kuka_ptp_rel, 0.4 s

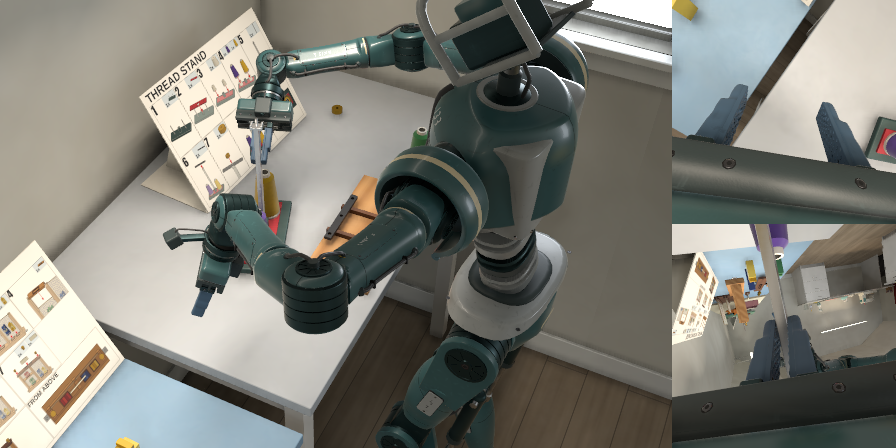R joints 75 11 -83 55 -38 74 92, 492 89 223, -42 81 -41, -89 -46 0, 9. L joints 11 104 -22 128 -105 65 71, 367 426 203, 30 17 -94, 51 -86 0, 67. Torso joints 479. Base. Camera -412 1210 1404, 39 -61 -69, -84 -55 1

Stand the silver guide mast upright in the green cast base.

R: PTP_REL {A1 0.18, A2 0.04, A3 0.06, A4 0.12, A5 0.03, A6 0.03, A7 0.20}
R: GRIP(26.4)
L: PTP_REL {A1 0.04, A2 0.07, A3 -0.07, A4 0.05, A5 0.00, A6 -0.06, A7 0.04}
